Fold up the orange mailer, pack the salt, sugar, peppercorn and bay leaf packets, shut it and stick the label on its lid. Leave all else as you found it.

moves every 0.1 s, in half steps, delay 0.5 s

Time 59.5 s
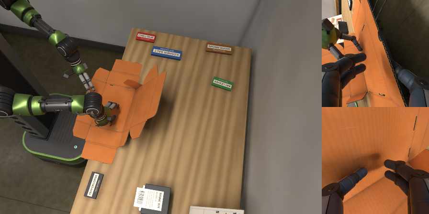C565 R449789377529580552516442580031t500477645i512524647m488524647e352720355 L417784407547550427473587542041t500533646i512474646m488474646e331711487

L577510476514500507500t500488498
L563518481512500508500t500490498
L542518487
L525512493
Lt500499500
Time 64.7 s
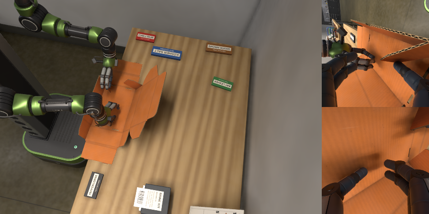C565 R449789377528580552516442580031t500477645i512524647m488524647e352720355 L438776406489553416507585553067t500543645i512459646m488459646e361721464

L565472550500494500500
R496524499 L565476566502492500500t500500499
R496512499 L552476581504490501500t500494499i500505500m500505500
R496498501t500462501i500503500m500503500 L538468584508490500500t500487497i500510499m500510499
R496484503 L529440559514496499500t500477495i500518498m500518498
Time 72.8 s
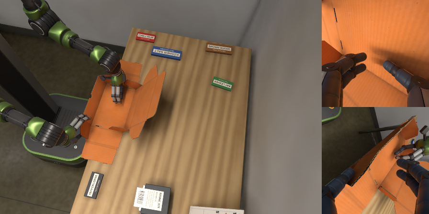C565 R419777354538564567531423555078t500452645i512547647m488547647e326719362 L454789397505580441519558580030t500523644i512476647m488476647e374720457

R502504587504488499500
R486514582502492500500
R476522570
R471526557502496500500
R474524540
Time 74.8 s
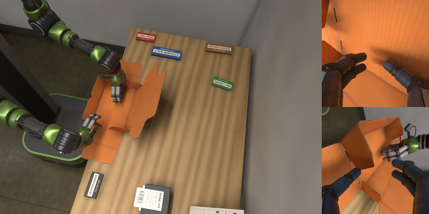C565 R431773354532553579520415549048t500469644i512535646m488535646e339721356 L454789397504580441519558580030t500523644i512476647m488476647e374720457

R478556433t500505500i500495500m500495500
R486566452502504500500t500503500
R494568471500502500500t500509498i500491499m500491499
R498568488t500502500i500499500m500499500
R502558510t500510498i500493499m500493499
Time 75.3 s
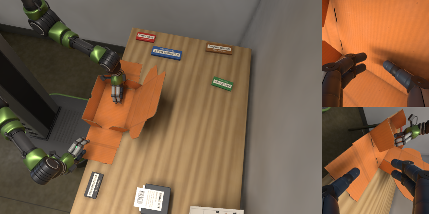C565 R420776327544548576524412542057t500463646i512537646m488537646e342721354 L454789397505580441519558580030t500523644i512476647m488476647e374720457

R506542529t500498502i500499501m500499501
R509526545t500501501i500497501m500497501
R511512555t500499501i500500501m500500501
R512502547t500508498i500494499m500494499
R507498531t500500501i500498500m500498500
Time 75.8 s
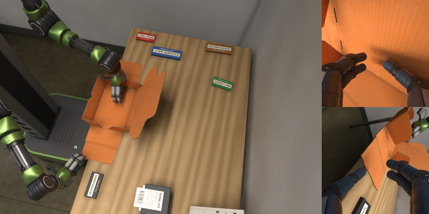C565 R417789317547546575524411539035t500475644i512527646m488527646e347720348 L454789397505581441519557580030t500523644i512476647m488476647e374720457

Rt500504499i500496499m500496499
R503500505t500496501i500500501m500500501
hold
hold
hold
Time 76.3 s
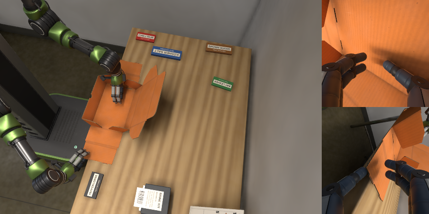C565 R418794324547547575524412540031t500477645i512525647m488525646e345721351 L454789397505580441519558580030t500523644i512476647m488476647e374720457

hold
R505500503
hold
hold
hold
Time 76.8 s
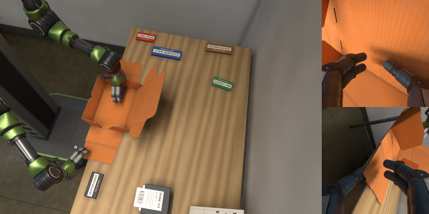C565 R418794326547547575524412540030t500476645i512523647m488523647e344721352 L454789397505580441519558580030t500523644i512476647m488476647e374720457

R502472502498494502500i500499500m500499500
R502444502496488503500t500504499i500496499m500496499
R511414506495480503500t500502500i500498500m500498500
R524400516495474503500t500505499i500496499m500496499
R541388530496468503500t500500501i500501500m500501500
R554382544498464502500i500501500m500501500
R566388560502464500500
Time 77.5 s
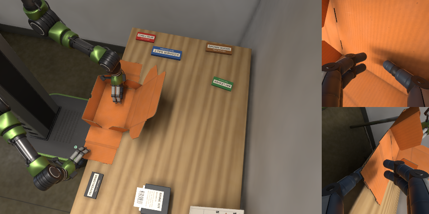C565 R419792326546547575524412540030t500476645i512523647m488523647e344721352 L454789397505580441519558580030t500523644i512476647m488476647e374720457

R574398572506466499500t500501500
R577414586510472498500t500502499
R579428594512478498500
R576448603512486498500
R569466608512492498500
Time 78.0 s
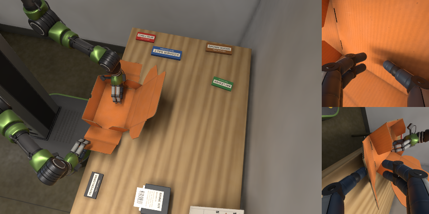C565 R424771331530551581517414548027t500476646i512521647m488521646e346721351 L454789397505580441519557580030t500523644i512476647m488476647e374720457

R561484606514498497500
R549496598514500497500t500501500
R535508579512502498500
R520516557510504498500
R504530528506506499500
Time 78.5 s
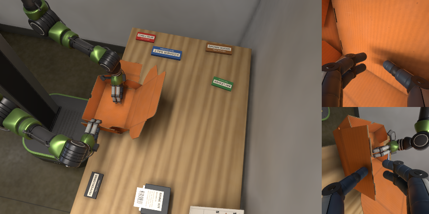C565 R439755349516545588508411545026t500478645i512521647m488521646e355720348 L454789397504581441519557580030t500523644i512476647m488476647e374720457

R491540504502506500500
R481548488491506498500t500499500
R476550484481504496500t500495500i500503500m500503500
R480540492460502496500t500494501
R484528503444502497500t500491501i500504500m500503500
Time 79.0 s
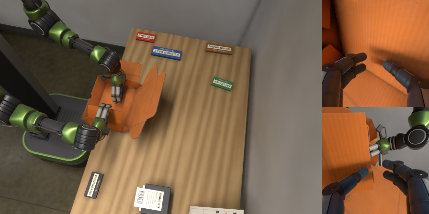C565 R447755365517538591507408537025t500479645i512521647m488521646e358719349 L454789397504581441519558580030t500523644i512476647m488476647e374720457

R492516510432504498500t500490501i500504500m500503500
R497512513430508496500t500491501i500504500m500504500
R502510510428510497500t500496500i500505500m500505500
R502510510430510496500t500497500i500506500m500505500
R504508507432512496500i500506500m500505500
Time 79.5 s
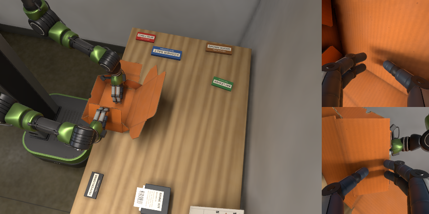C565 R443764363520548585506413548028t500478645i512523647m488523647e352720351 L454789397505581441519557580030t500523644i512476647m488476647e374720457

R502508508438512495500i500505500
R503506505454508495500
R503504504477504497500t500502500i500497500m500498500
R504502499508498500500t500507499i500495500m500495499
R504500497535492503500t500515496i500488498m500488497
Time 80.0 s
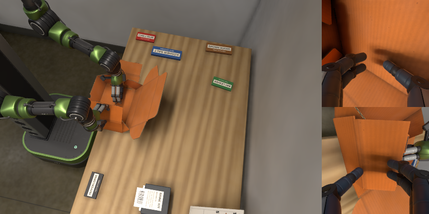C565 R442767364525582552508445583045t500468646i512531646m488529647e345721354 L454789397505580441519558580030t500523644i512476647m488476647e374720457

R503496495554490505500t500524492i500481496m500481495
R503494493560490504500t500524491i500479495m500480495
R502494479547492502500t500490503i500504502m500507502
R496494462533494499500t500483506i500511505m500512504
R491496435533494499500i500516506
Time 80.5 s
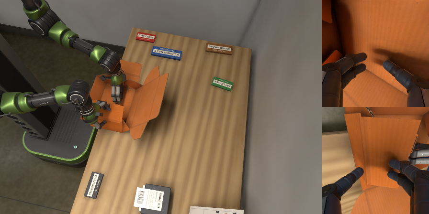C565 R442768364529590534510462592042t500471645i512532646m488529646e343721355 L454789397505580441519558580030t500523644i512476647m488476647e374720457

R484500411541494500500t500493502i500511503m500505501 L497520507
R479508390541496502500 L498510502
R476516383533498503500 L498496500
R478524394519500504500i500501500 L500484498
R481526416i500498499 L500468500t500534500i500497500m500497500
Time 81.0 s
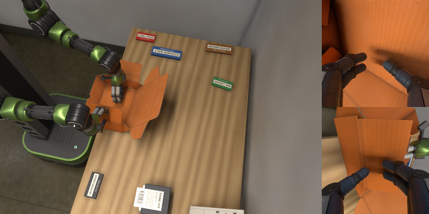C565 R442766361524574563506434575030t500476644i512523646m488523646e345721354 L454789397504580441519558580030t500523644i512476647m488476647e374720457

R487520449i500496499 L499426504t500528499
R493510475i500495499 L498382509498496500500t500522497i500495500m500495500
L497352513489476504500t500496499
L493354516477452509500t500502500i500497500m500497500
L491384516465422517500t500488501i500506498m500506498
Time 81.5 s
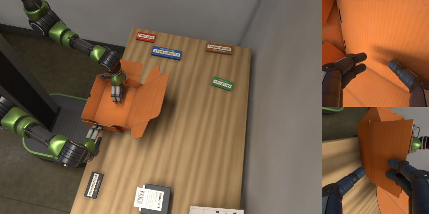C565 R437769339522557579506418557038t500473645i512531648m488526646e351720350 L454787396504581441518557580043t500536647i512476647m488476647e374720457

L491414516456400523500t500495500i500494500m500494500
L493440516453384530500t500490499
L493454516452378534500t500490499i500489501m500489501
L493466516455378540500t500498500i500495500m500495500
L493474514456380546500t500498500i500500499m500500499
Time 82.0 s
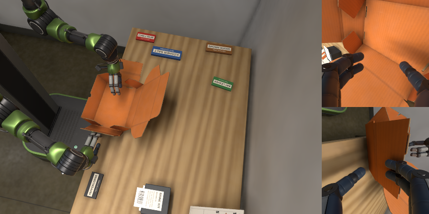C565 R436770335521557579506418557036t500473645i512526647m488526646e353720347 L454763397512577437504563578068t500556646i512471647m488471647e372720459

L494480511458380552500i500501500m500501500
L496484511460382555500i500496500m500496500
L496486511462384561500i500492501m500492501
L499488513462386565500i500492500m500492500
L499490513462388571500t500503500i500492500m500492500
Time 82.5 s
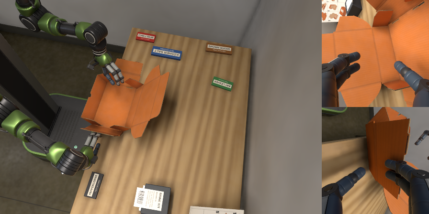C565 R436770335521557579506418557036t500473645i512526647m488526646e353720347 L454751400549563440441575531064t500545646i512464647m488464647e361721464

L500494512461392576500
L500498512461396580500t500505500i500494500m500494500
L500500512460398582500
L503504514461402586500t500505500i500494500m500494500
L503508516459404588500i500496500m500496500
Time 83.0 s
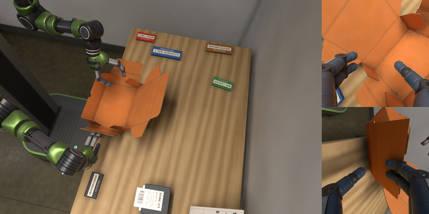C565 R436771335521557579507418557036t500473645i512526647m488526646e353720347 L454748403560574470423543452069t500545645i512458647m488458647e359721465

L503510516456410593500t500506500i500494500m500495500
L504512518454412595500t500504500i500496500
L504516518450416596500t500506500i500495500m500494500
L504520518449420596500i500496500
L504526518447424599500t500505500i500494500m500494500
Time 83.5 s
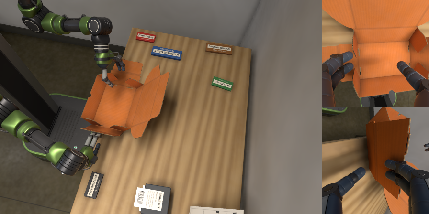C565 R437771335521557579507418557036t500473645i512526647m488526646e353720347 L454749405528594480470489405083t500551645i512450647m488450647e365721463

L502532520443428600500t500504500
L500542520439432600500t500505500i500495500m500495500
L498550521435434599500t500504500i500496500m500496500
L498556519433436600500t500505500i500495500m500495500
L497558517434442593500t500504500
